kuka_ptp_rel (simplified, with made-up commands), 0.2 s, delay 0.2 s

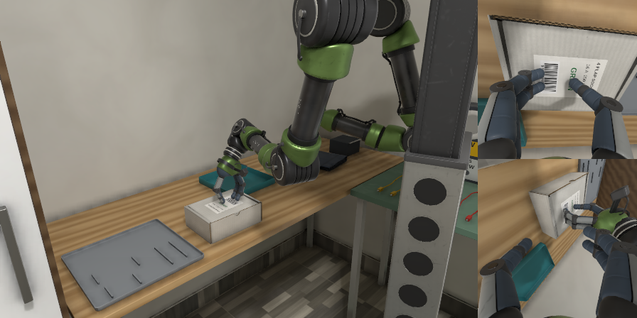R joints -1 -28 131 2 -88 -55, 388 -135 170, 55 56 -62, 24 61 76, 79, tips 0 -49 146, 12 47 147, -12 47 147. L joints -37 16 80 -42 -106 -80, 492 7 95, 2 5 -100, 32 95 5, 37, tips 0 27 145, 12 -28 147, -12 -27 147. Torso joints 708. Base. Camera -161 926 653, 52 -78 -35, -84 -54 -3

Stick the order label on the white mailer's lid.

R: PTP_REL {A1 0.00, A2 -0.08, A3 0.05, A4 0.00, A5 0.05, A6 0.00}
R: GRIP(80.0)
L: PTP_REL {A1 2.43, A2 -2.23, A3 6.99, A4 -1.33, A5 -1.76, A6 -5.32}
L: GRIP(84.0)
L: SET_thumb({thumb_x 0.0, thumb_y 1.3, thumb_z 0.0})
L: SET_index({index_x 0.0, index_y 6.9, index_z 1.1})
L: SET_middle({middle_x 0.0, middle_y 9.9, middle_z 2.1})
